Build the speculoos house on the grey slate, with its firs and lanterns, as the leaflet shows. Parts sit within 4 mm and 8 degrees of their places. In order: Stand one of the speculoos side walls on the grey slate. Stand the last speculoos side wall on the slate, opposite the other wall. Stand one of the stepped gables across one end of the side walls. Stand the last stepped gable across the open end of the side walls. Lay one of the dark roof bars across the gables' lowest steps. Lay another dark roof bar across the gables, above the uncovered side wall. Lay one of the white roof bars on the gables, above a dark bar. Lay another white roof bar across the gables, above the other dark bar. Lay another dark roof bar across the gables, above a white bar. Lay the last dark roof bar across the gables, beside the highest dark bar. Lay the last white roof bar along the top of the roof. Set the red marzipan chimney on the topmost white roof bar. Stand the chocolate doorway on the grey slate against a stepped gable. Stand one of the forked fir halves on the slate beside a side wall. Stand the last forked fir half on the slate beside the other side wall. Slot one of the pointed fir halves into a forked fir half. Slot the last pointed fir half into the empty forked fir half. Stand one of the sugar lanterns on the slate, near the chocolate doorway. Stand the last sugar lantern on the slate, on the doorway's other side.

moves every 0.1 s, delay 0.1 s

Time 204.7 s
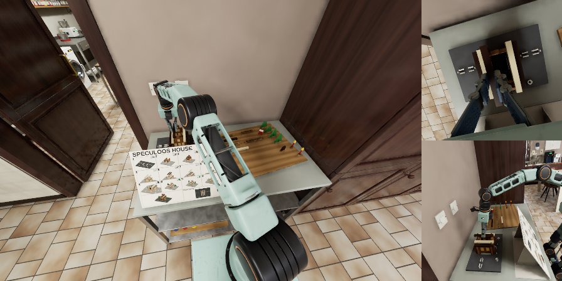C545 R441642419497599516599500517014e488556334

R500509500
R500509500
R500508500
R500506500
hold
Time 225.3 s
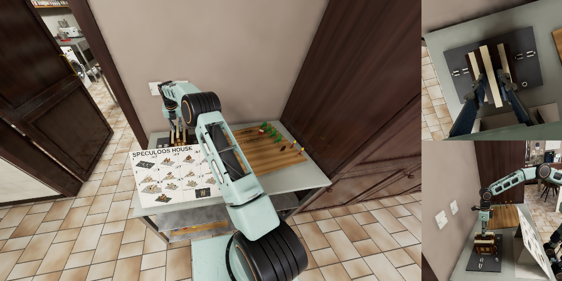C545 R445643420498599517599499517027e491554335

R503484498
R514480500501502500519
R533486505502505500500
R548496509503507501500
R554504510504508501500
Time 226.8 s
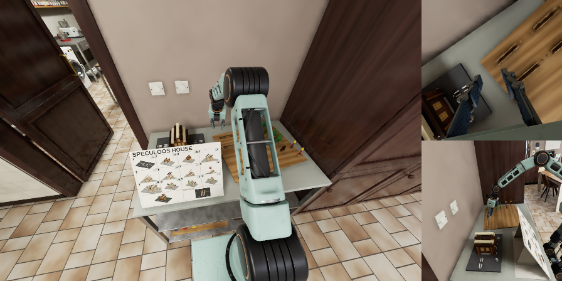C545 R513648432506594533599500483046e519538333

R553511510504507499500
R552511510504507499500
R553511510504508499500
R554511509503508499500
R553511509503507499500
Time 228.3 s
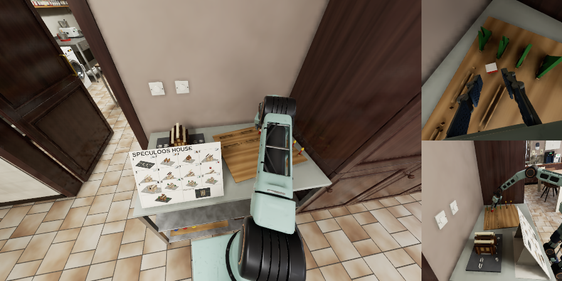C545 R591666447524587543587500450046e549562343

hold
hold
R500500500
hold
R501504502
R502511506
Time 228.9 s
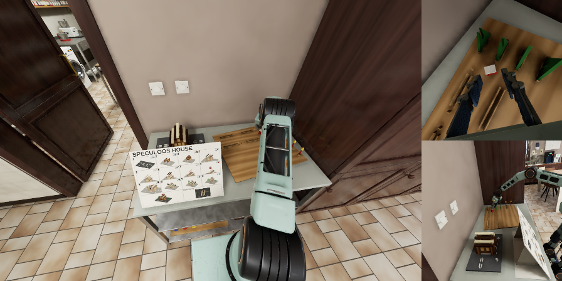C545 R591667447525587543587500450046e550564344

R504517509
R505519510
R505516508
R504512506
R502507504
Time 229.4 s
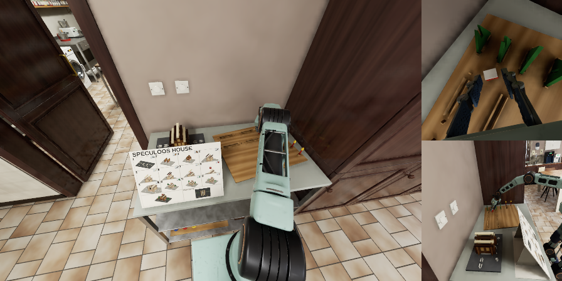C545 R593675451525587543587500450046e552575346

hold
hold
R500499500500501500478
R500500500
R500501500500500500500
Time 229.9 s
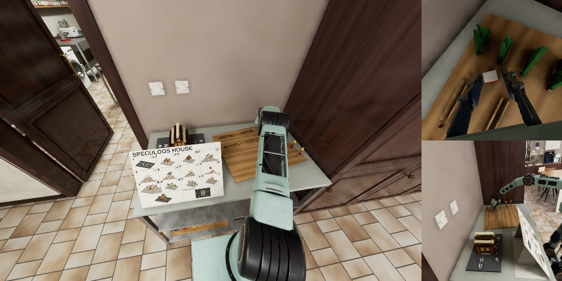C545 R594676452525587543586500449043e552577347

hold
hold
R500500500
hold
hold
R494492499500499500500
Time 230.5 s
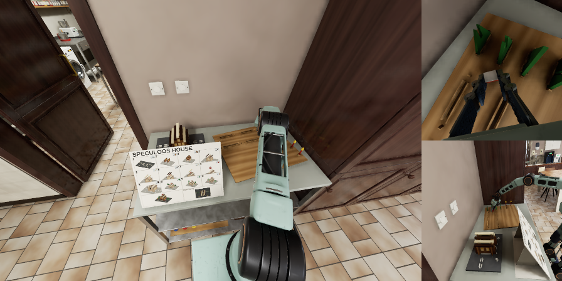C545 R594676452525587543586500449026e552577347

R485485497500498500500
R469481493500496500500
R456483490500494500500
R449484489500493500500
R448485488499493500500
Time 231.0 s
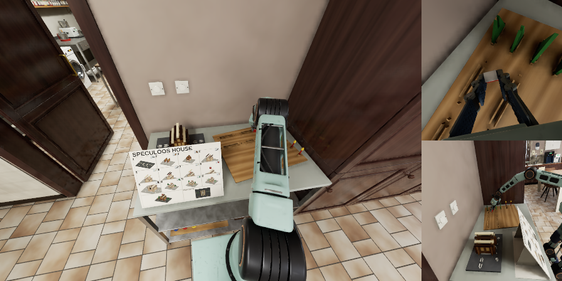C545 R579669449522586545590500456026e546564345

R447485488499493500500
R449485489499493500500
R448485489499493501500
R447485489499493501500
R447485488500493500500
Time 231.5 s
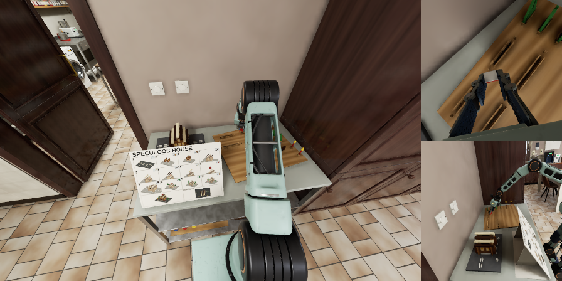C545 R550660442516587547595500468026e531548340

R449485489500493500500
R449485489499493500500
R448486488499493500500
R447486488499493500500e482486487
R448485488500493500500
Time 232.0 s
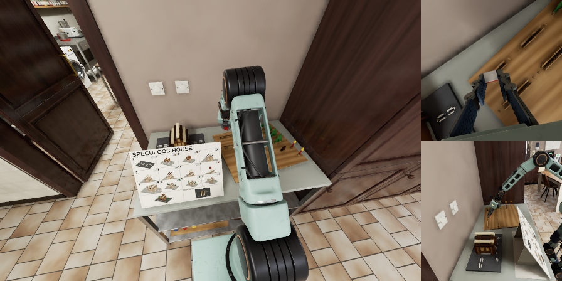C545 R522652436510587549598500481026e517538333

R448485489500493501500
R448485489499493501500
R449485489499493500500
R448485488500493500500
R446485488500492500500
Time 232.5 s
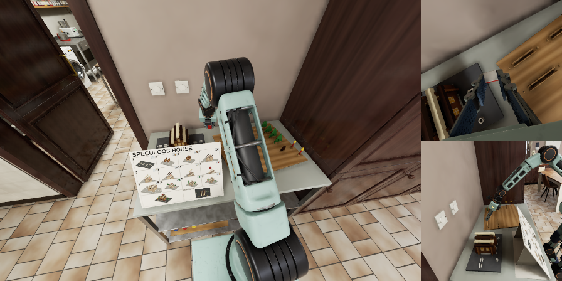C545 R494644430503587549600500494026e507532326

R447485488500492500500
R448485488500493500500
R448485488499493500500
R447485489500493501500
R449487489500493501500
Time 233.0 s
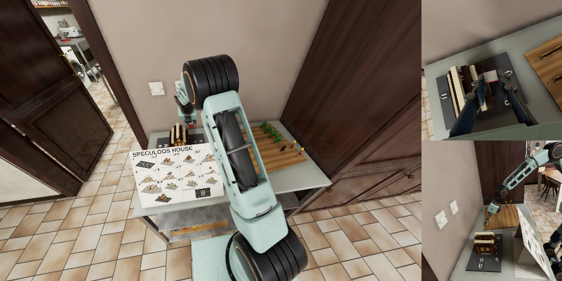C545 R465636423496587549600500508026e498530319

R456490489500494500500
R466495492500495500500
R479500496
R490504498
R496504499500499500500
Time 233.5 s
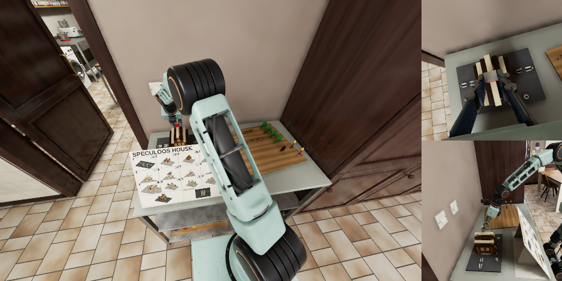C545 R446633419492587549599500516026e491531317

hold
hold
hold
R501504500500500501500
R501508500
R501510500
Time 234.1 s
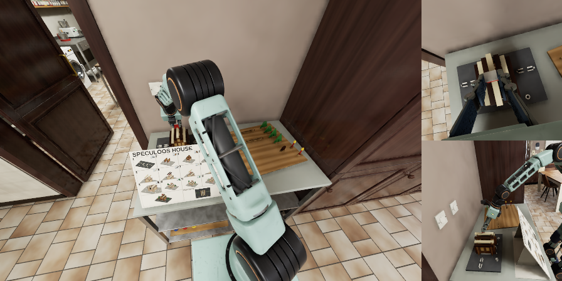C545 R446634419491587549599500517026e491532317

R500509500
R500508499
R500506500
R500503500
hold
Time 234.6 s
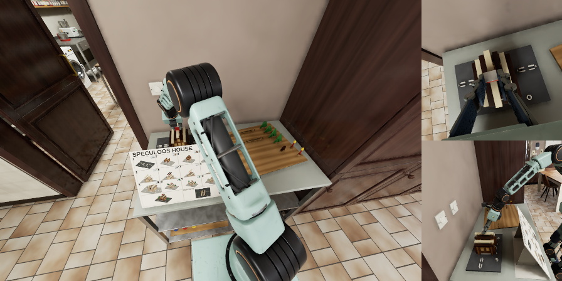C545 R446639418491587548599501517026e490533318

hold
R500501500500501500516
hold
R500500500500500500500
hold
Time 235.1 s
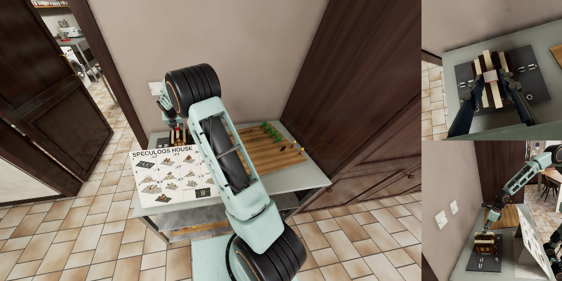C545 R446639418491587549599501516042e489533318

hold
R501493496
R502485492
R506479491
R513478494499500500504
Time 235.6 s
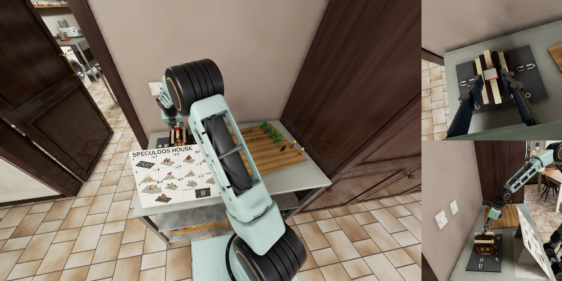C545 R447635416491587549599501517042e490531316

R524483497
R535491497499499500500
R544497497
R551501497499499499500
R554503496498498499500
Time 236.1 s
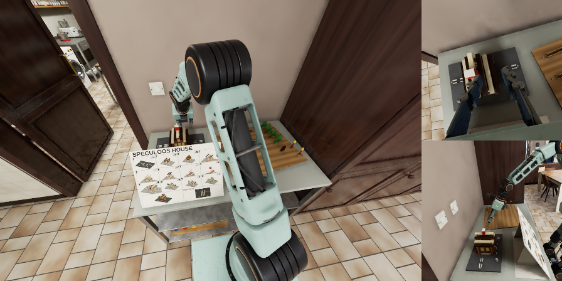C545 R464629414491587548598501518046e501523313

R554504496
R554504497499499500500
R553505496498499500500
R553505496498499499500
R553506496
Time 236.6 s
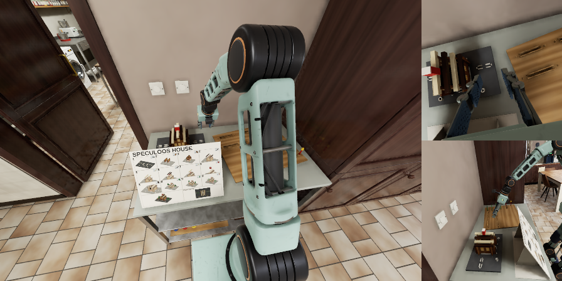C545 R493631412490589545598501520046e518518312

R554506496499499500500
R553507497498499500500
R554508496498499499500
R553509496499498499500
R552509496499499500500
